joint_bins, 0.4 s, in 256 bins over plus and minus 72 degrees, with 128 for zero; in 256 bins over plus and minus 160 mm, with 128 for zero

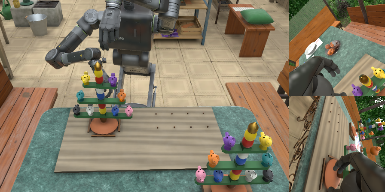R joints 52 37 -55 127 39 -75 -9, 450 -72 114, 47 -17 -87, 33 94 0, 40, tips 14 19 124, 24 74 125, 6 75 125, -10 40 66, -21 39 60. L joints 130 8 -87 55 89 -90 45, 574 16 488, 0 0 -100, -100 5 0, 47, tips 15 -16 125, 24 -78 125, 6 -77 125, -10 -41 66, -21 -39 59. Torso joints 249. Base. Camera 1520 297 999, -77 -10 -63, -14 99 2

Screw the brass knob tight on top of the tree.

done
